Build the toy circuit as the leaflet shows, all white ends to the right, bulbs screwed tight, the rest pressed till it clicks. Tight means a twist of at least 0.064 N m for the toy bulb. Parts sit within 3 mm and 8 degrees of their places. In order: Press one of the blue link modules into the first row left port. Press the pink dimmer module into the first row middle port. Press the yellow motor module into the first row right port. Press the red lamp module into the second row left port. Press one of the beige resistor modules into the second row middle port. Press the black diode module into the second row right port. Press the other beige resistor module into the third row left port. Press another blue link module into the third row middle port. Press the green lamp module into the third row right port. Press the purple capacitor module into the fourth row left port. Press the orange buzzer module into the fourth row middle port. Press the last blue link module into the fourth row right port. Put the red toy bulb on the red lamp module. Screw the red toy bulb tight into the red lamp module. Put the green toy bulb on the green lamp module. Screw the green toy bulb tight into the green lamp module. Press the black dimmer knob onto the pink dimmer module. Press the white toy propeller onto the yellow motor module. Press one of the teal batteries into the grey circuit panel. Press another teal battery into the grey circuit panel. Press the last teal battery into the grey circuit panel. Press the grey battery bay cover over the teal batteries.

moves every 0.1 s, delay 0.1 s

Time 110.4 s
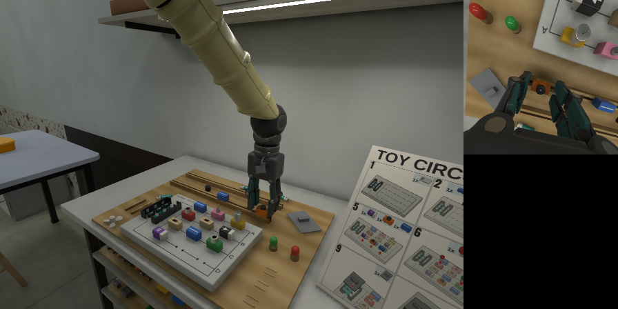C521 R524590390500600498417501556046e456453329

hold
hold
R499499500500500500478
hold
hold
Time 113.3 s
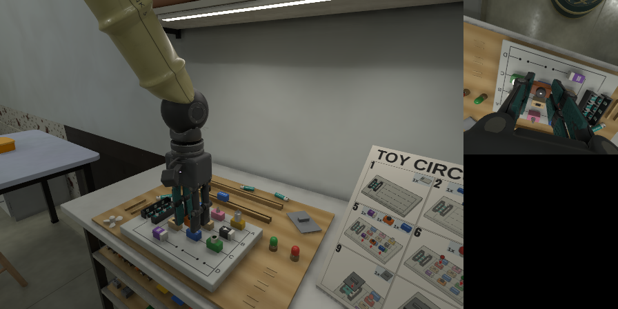C521 R479579358501600499417502556033e430421313

R487514491
R494510496
R497505499
hold
R499500500
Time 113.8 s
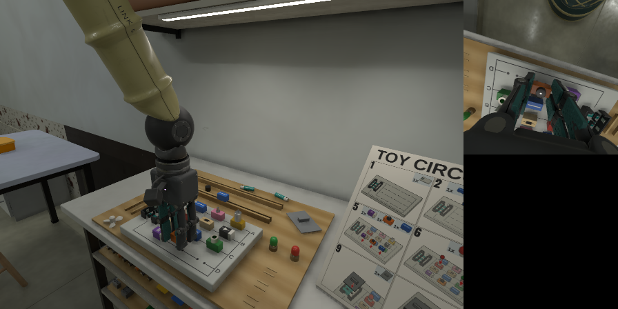C521 R474585355501600499417501556033e430423314

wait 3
R500499500
hold
hold
R500501500
R499503500
R499504500
R500504499
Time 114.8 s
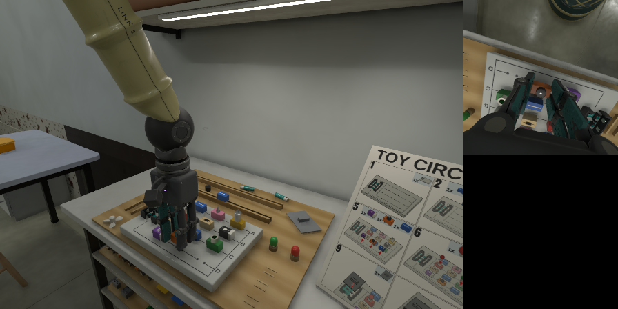C521 R474586355501600499417501556033e431423314

R500506499
R500508500
R500510500
R500510500
R500510500
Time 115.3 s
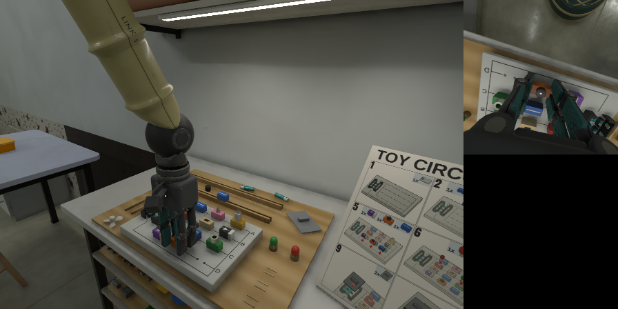C521 R474589354501600499417501556033e432425316

R500508500
hold
hold
R500505500
R500503500
R500501500
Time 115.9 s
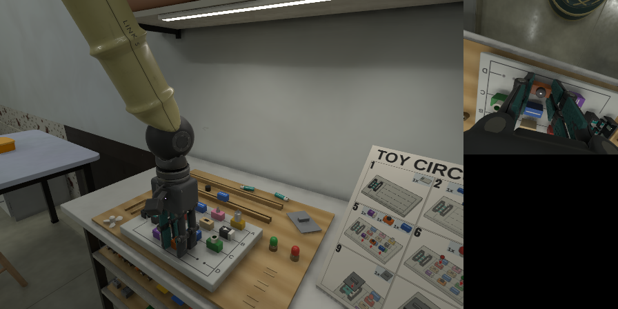C521 R474590354501600499417501556033e433426316

R500500500
R500499500
hold
hold
R500500500
hold
R500499500
R500498500
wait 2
R500499500500501500514
R500500500500501500513
